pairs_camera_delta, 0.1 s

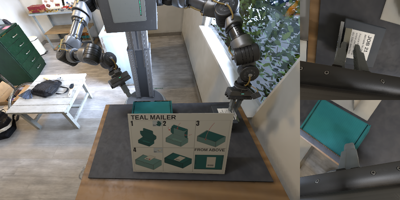R -119 -29 771, 48 84 26, -73 54 -42, 0. L 439 47 730, 2 84 55, -100 -1 5, 17. Base. Camera 731, -7 -67 -74

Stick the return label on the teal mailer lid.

R: position x=+0 y=+0 z=+0 grip=+3 | L: position x=+7 y=+0 z=+0 rotation rx=-0.3 ry=+2.7 rz=-2.4 grip=-17 | base forward=+0 left=+0 turn_left=+0.0
